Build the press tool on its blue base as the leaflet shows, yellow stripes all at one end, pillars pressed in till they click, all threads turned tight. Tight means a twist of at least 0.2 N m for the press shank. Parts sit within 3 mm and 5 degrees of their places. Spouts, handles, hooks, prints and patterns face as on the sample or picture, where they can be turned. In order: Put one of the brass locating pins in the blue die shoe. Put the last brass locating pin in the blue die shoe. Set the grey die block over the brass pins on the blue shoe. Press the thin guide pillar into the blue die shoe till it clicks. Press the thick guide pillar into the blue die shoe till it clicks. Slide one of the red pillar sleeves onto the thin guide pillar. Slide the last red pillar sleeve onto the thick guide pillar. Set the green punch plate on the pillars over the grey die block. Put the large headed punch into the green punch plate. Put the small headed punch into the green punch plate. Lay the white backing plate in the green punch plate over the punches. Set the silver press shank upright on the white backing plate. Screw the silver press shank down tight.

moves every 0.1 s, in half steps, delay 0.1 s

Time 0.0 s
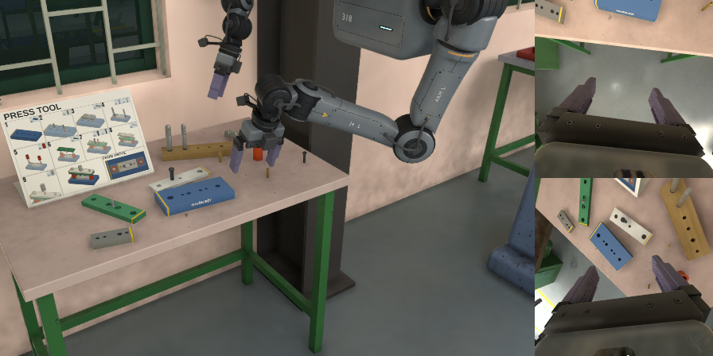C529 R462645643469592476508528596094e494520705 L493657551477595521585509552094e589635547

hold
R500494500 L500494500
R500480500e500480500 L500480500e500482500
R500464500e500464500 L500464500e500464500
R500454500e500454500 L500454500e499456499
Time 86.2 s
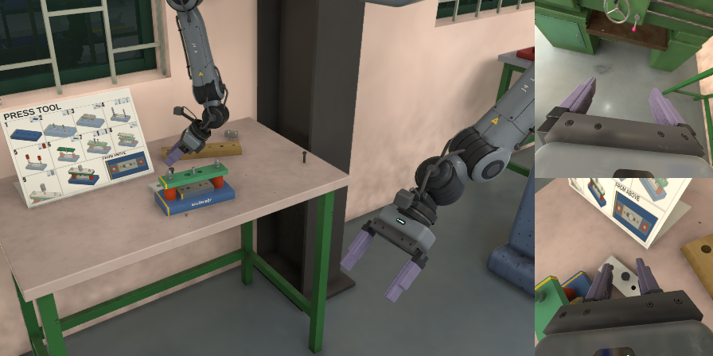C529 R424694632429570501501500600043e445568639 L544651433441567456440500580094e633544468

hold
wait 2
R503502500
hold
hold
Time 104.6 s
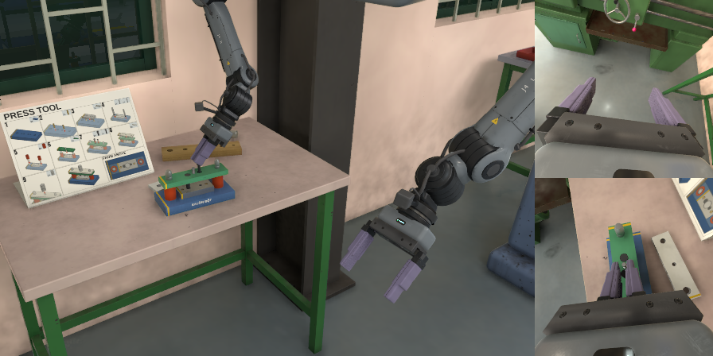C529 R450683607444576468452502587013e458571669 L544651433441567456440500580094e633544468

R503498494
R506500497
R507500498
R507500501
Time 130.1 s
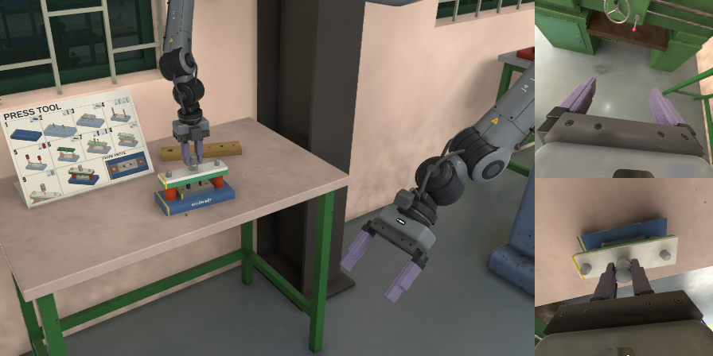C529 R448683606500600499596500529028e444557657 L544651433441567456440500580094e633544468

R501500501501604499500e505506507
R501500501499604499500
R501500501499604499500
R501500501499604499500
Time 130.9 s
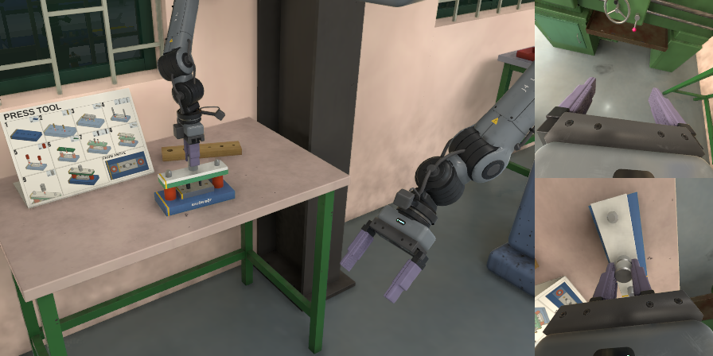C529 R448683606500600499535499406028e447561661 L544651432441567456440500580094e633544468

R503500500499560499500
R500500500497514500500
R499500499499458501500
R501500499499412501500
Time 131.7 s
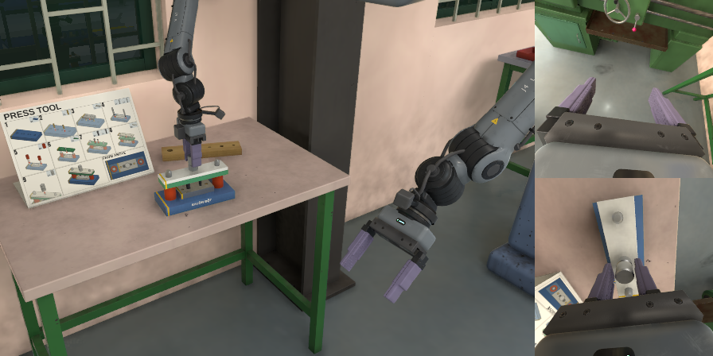C529 R448683606500600499561499421038e446560660 L544651433441567456440500580094e633544468

R500500500500392500500e488488486
R500500497499392501500
R500500500499390501500
R501500501501390501500
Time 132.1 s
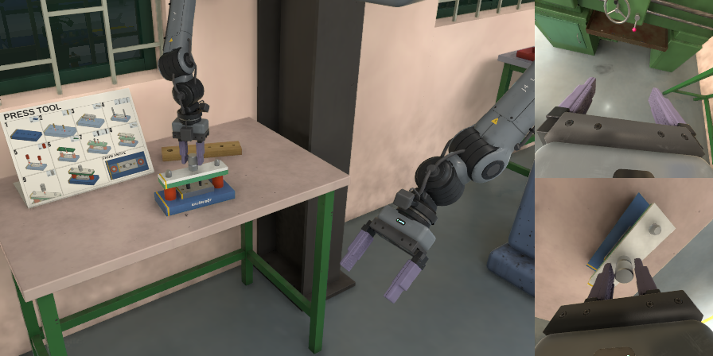C529 R448683606500600499600500503038e444557657 L544651433440567456440500580094e633544468

R499498499500392503500
R500500500500392500500e489488485
R500500503500390500500
R499500499499392501500
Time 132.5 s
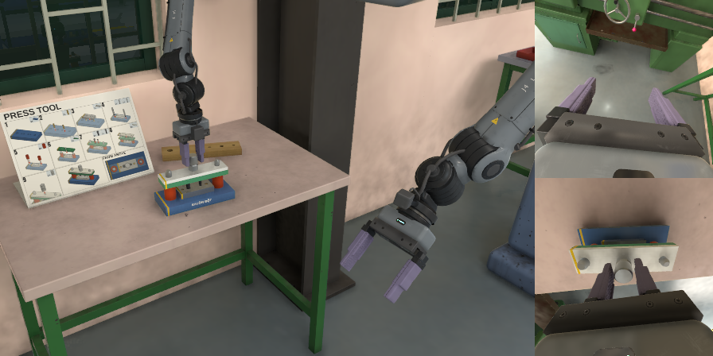C529 R448683606500600499565500576038e442555655 L544651433441567456440500580094e633544468

R500500500500392500500
R500500500500390500500
R500500500499392501500e489488482
R501500501499392501500
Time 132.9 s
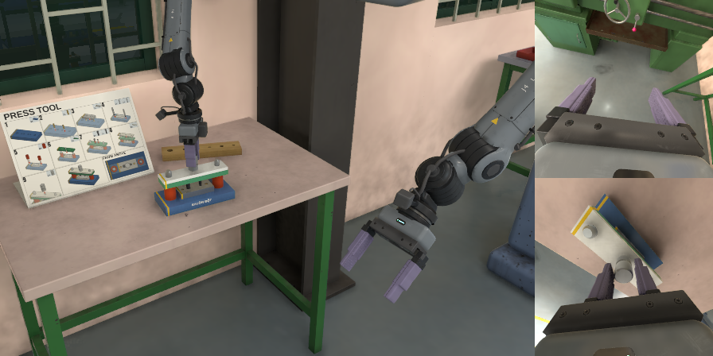C529 R448683606501600499487501599038e440553652 L544651433441567456440500580094e633544468

R499500499499392501500
R500500500501390501500
R500500500501390501500
R500500500499392501500
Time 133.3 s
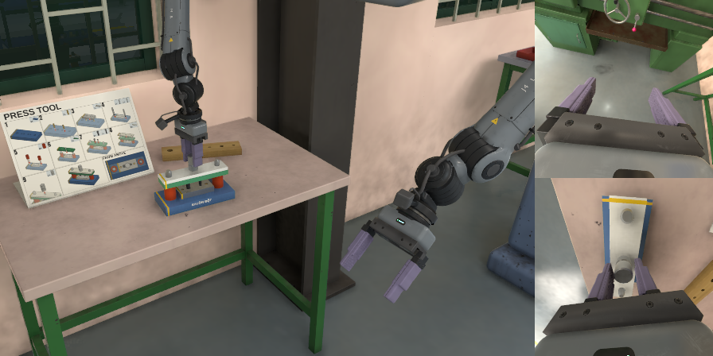C529 R448683606500600500418500557038e438551648 L544651433441567456440500580094e633544468

R500500500499392501500
R500500500500390500500e500500500
R501500499500390500500
R502500504500392500478e500498503
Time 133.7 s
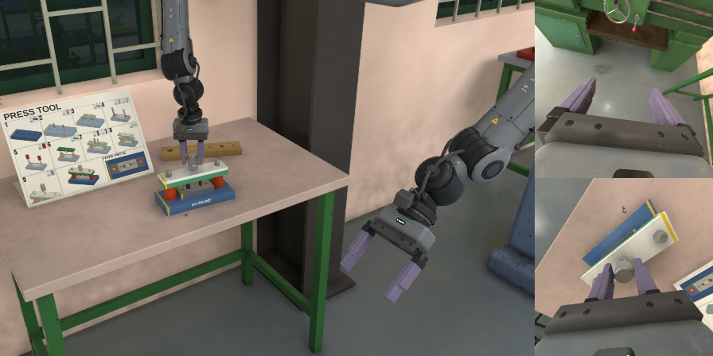C529 R448683606500600499403500477038e438550647 L544651433441567456440500580094e633544468

R499498499499392501500
R499500501500400500500
R501500499500436500500
hold
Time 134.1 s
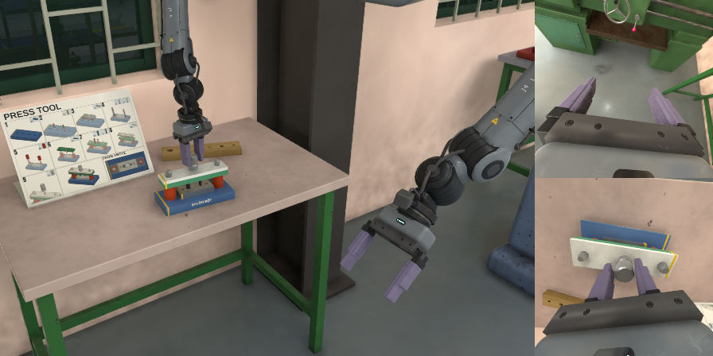C529 R448683606500600499441500420038e437549646 L544651433441567456440500580094e633544468

hold
hold
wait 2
R501500501500546500500
R501500501500592500500
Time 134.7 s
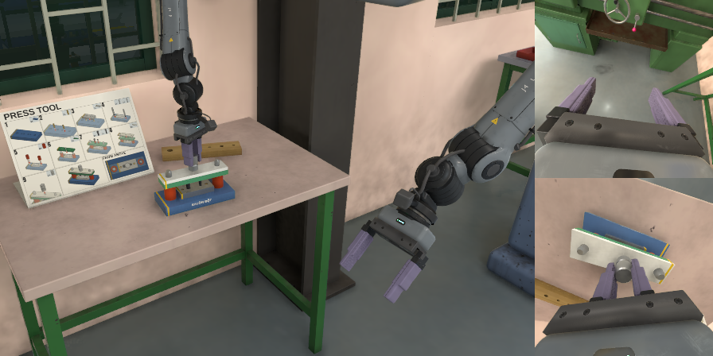C529 R448683606500600499445499417028e437549646 L544651433440567456440500580094e633544468

R501500501500608500500
R500500500501608499500
R500500500501610499500
R500500500500610497500
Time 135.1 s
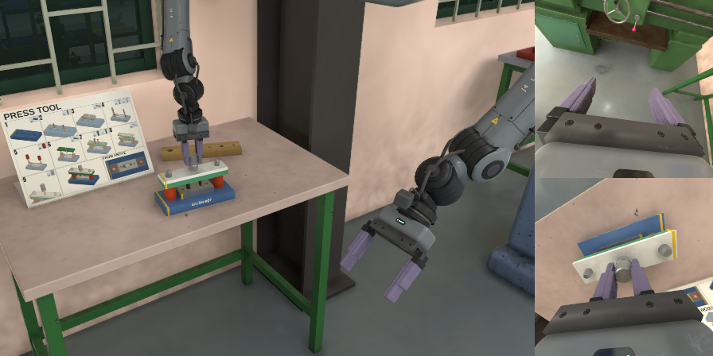C529 R448683606500600499401500484028e440552651 L544651433441567456440500580094e633544468

R500500500500608497500
R500500500500608497500
R500500500500608497500
R500500500500608497500e506506508
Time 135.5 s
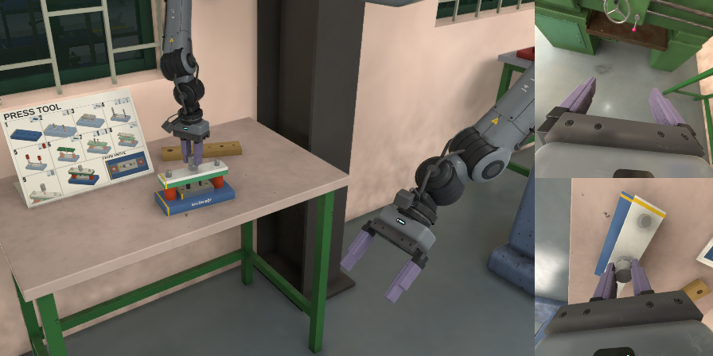C529 R448683606499600499422500562028e442555654 L544651433441567456440500580094e633544468

R500500500500610497500
R500500500500610497500
R500500500499608499500
R500500500499610499500
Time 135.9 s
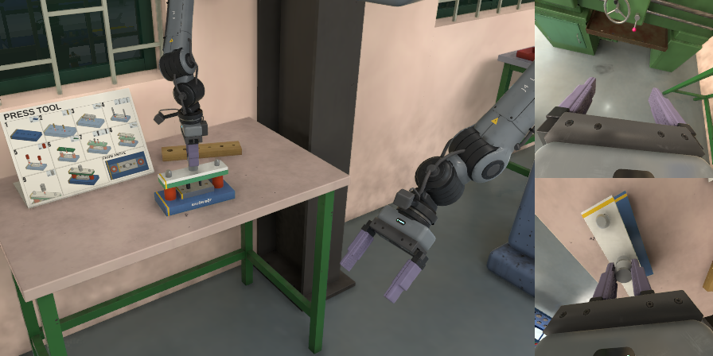C529 R448683606499600500494500600028e443557656 L544651433441567456440500580094e633544468

R500500500499610499500e505504510
R500500500499608499500
R500500500499608499500
R500500500499610499500
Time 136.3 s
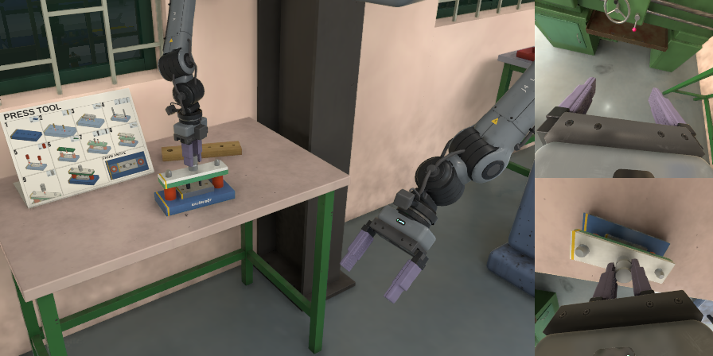C529 R448683606500600500570500572028e445559658 L544651433441567456440500580094e633544468

R500500500497610500500
R500500500497608500500
R500500500499608501500
R500500500499610501500e507506510
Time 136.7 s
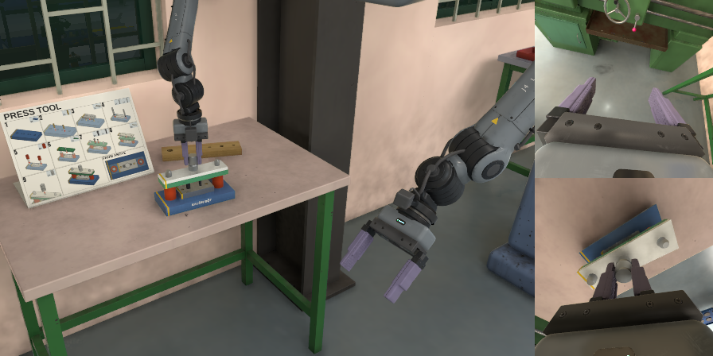C529 R448683606501600500600499496028e447562661 L544651433441567456440500580094e633544468

R500500500499610501500
R500500500499608501500
R501500501499608501500
R501500501499608501510
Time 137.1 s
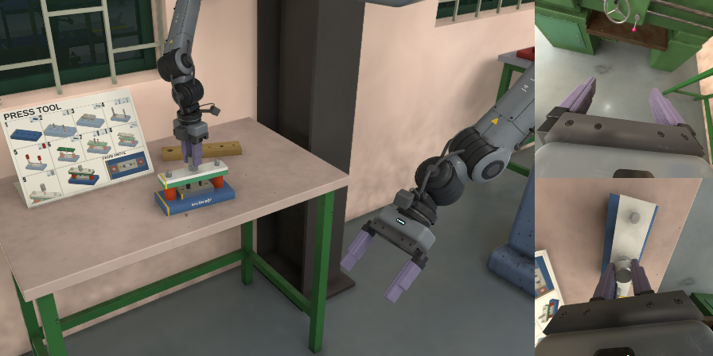C529 R448683606501600500564499423028e450564663 L544651433441567456440500580094e633544468

R501500501499608501500e509506511
R501500501499602501500
R501500501499562501500
R501500501499514501500
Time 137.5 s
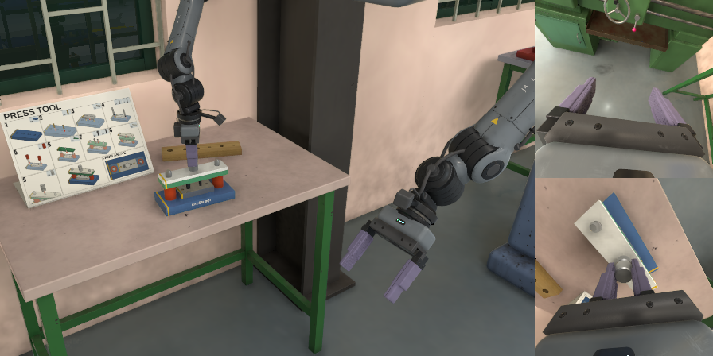C529 R448683606501600499493499400029e451565664 L544651433440567456440500580094e633544468

R499500499499456501500
R499500499499412501500
R499500499499394501500
R501500501501390501500e487488488
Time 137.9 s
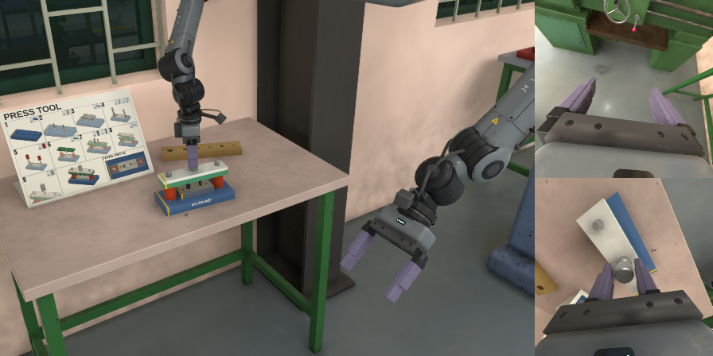C529 R448683606500600499524499403038e451564664 L544651433441567456440500580094e633544468

R500500500501390501500
R499500499499392501500
R500500500500392500500
R500500500500392500500
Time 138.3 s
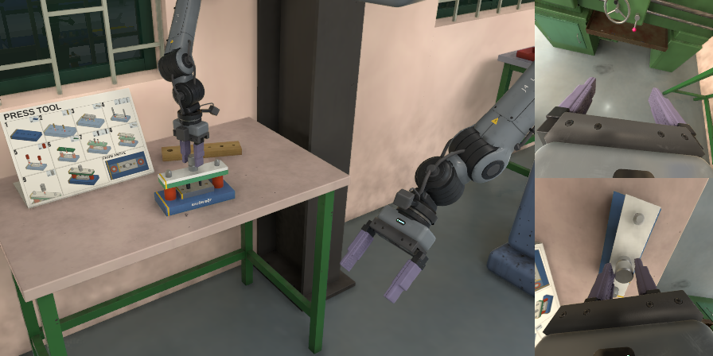C529 R448683606500600499593499462038e448562661 L544651433441567456440500580094e633544468

R501500499499392501500e488488486
R501500501499390501500
R500498500500390500500
R500500500501392501500
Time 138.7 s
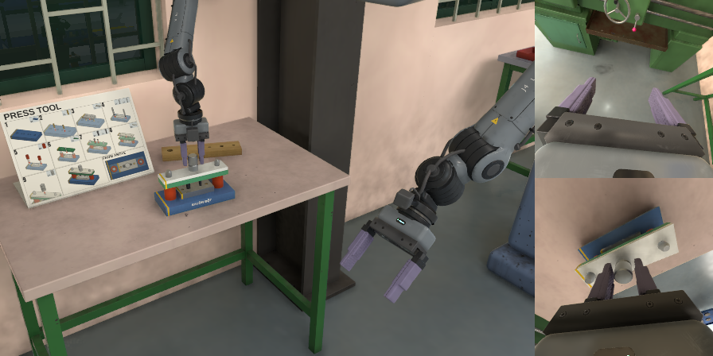C529 R448683606500600499590500543038e445559659 L544651433441567456440500580094e633544468

R499500499499392501500
R500500500499392501500
R500500500501390501500
R501500499500390500500e488488484
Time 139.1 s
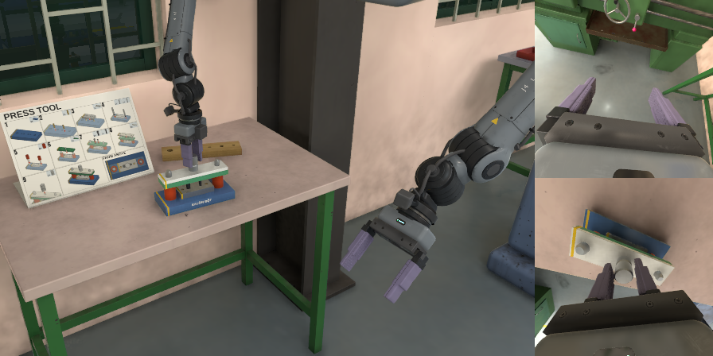C529 R448683606500600499529501596038e444558657 L544651433441567456440500580094e633544468

R500500500500392500500
R499500501499392501500
R500500500499392501500
R500500500499392501500
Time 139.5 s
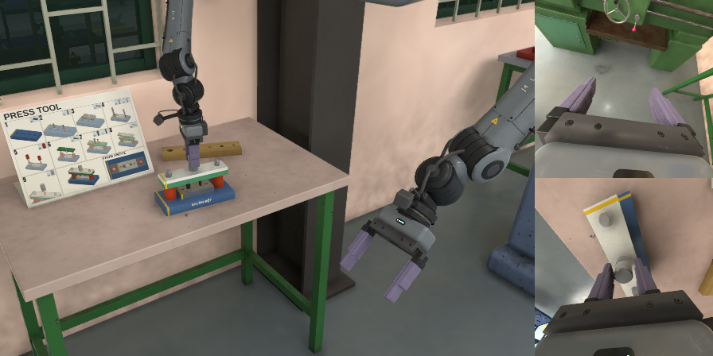C529 R448683606500600499457501590038e442556655 L544651433441567456440500580094e633544468

R500500500500390500500e489488482
R500500500500390500500
R499498499499392501500
R501500501500392500500
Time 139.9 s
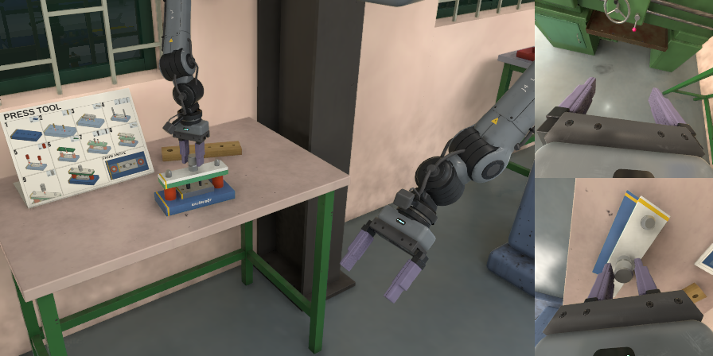C529 R448683606500600499402501519038e440553651 L544651433440567456440500580094e633544468

R500500500501392501500
R499500499499392501478
R500500500499390501500e489486479
R500500500500398500500
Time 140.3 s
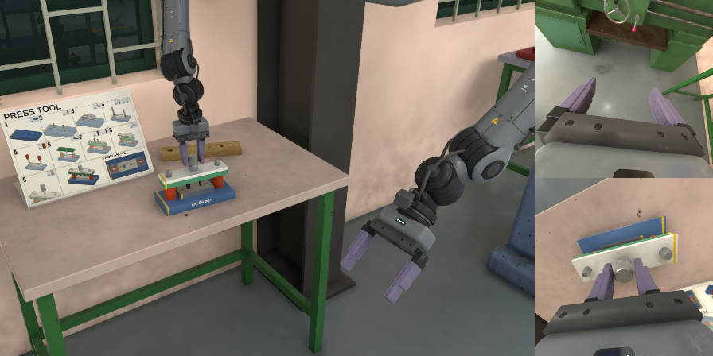C529 R448683606500600499414500449038e439551649 L544651433441567456440500580094e633544468

R499500499500438500500
R500500500500480500500
hold
hold
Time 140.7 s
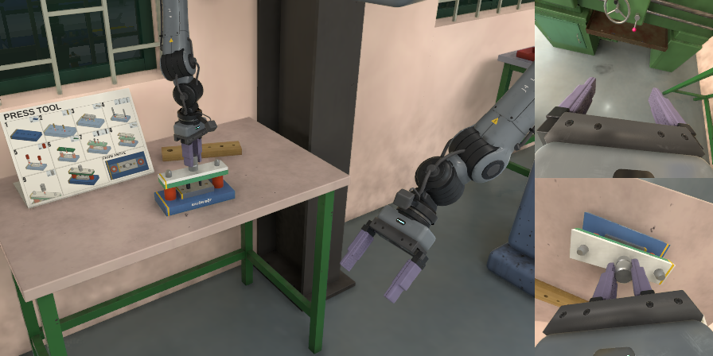C529 R448683606501600499449500414028e437549645 L544651433441567456440500580094e633544468

R500500500500546500500
R500500500500592500500
R500500500500608500500
R501500501501608499500
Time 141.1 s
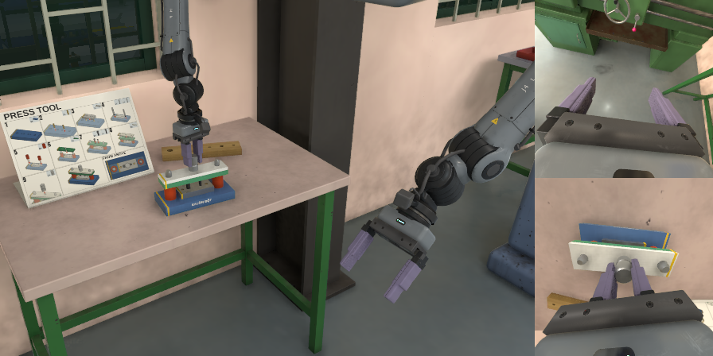C529 R448683606500600499416500445028e439551649 L544651433441567456440500580094e633544468

R500500500501608499500
R501500501500610497500e506508511
R501500501500610497500
R500500500500608497500
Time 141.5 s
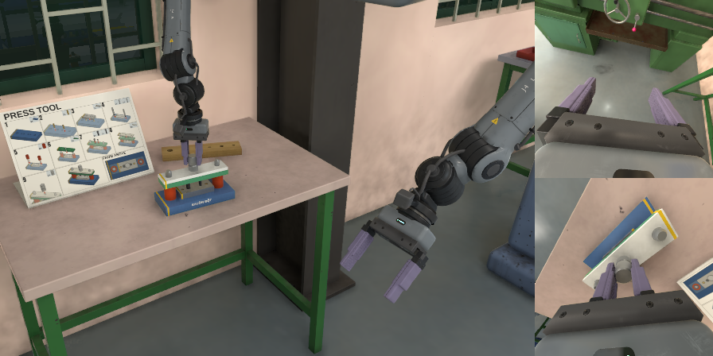C529 R448683606500600499403500526028e440554652 L544651433441567456440500580094e633544468

R500500500500608497500
R500500500500608497500
R500500500500608497500
R500500500500610497500
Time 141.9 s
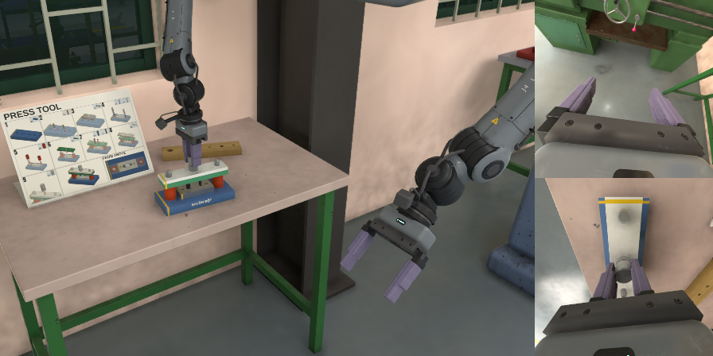C529 R448683606499600500454500589028e443556655 L544651433441567456440500580094e633544468

R500500500499610499500e506506508
R500500500499608499500
R500500500499608499500
R500500500499610499500
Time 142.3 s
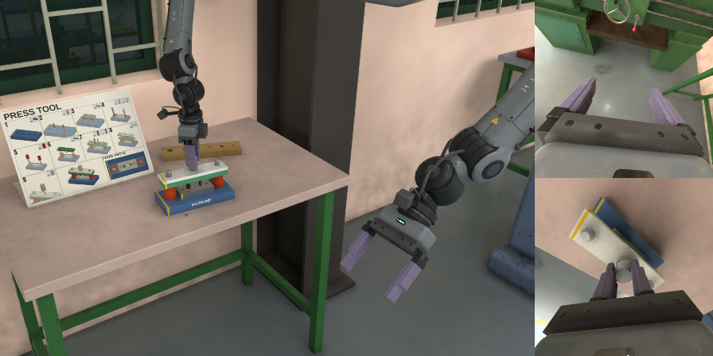C529 R448683606500600500525500597028e444558656 L544651433441567456440500580094e633544468

R500500500499610499500
R500500500499610499500
R500500500497608500500
R500500500497608500500e507504510
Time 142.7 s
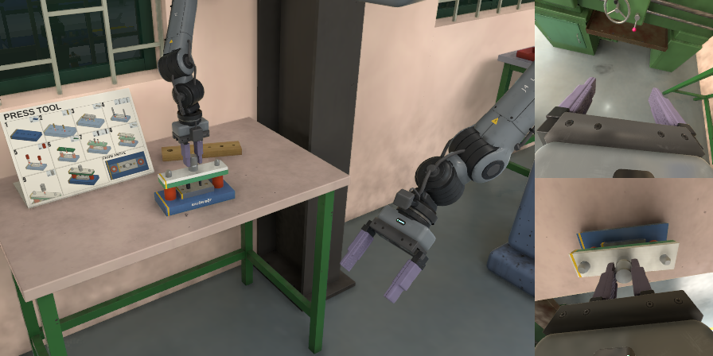C529 R448683606500600500593500537028e447561660 L544651433441567456440500580094e633544468

R500500500499608501500
R500500500499608501500
R500500500497608500500
R500500500497610500500
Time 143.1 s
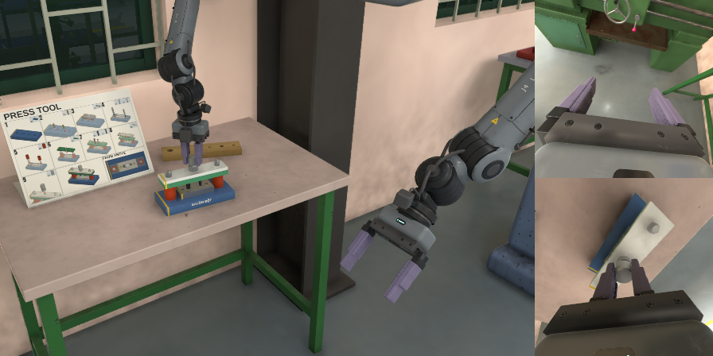C529 R448683606501600500590499456028e449563662 L544651433441567456440500580094e633544468

R500500500499610501500e507506510
R500500500499608501510
R500500500499608501500
R500500500499602501500
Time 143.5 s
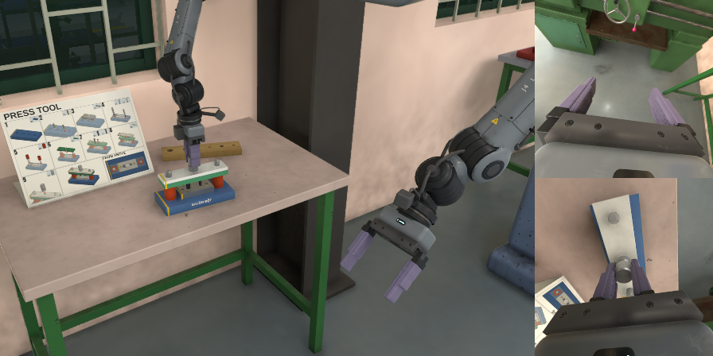C529 R448683606501600500528499404028e451565663 L544651433441567456440500580094e633544468

R500500500499564501500
R500500500499514501500
R500500500499456501500
R500500500499412501500
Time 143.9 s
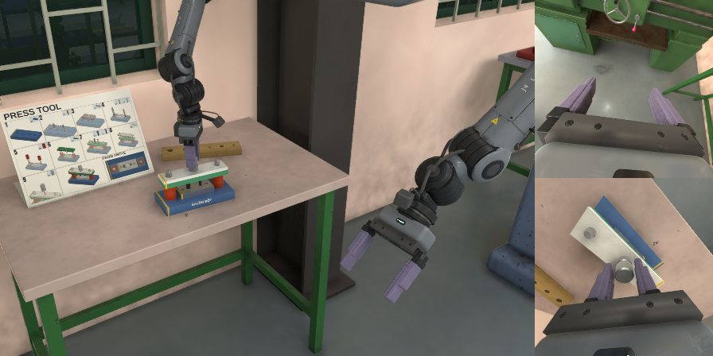C529 R448684606500600499496499400038e452565664 L544651433441567456440500580094e633544468

R499500499500394500500e485486489
R499500499501392501500
R499500499499392501500
R501500501500390500500
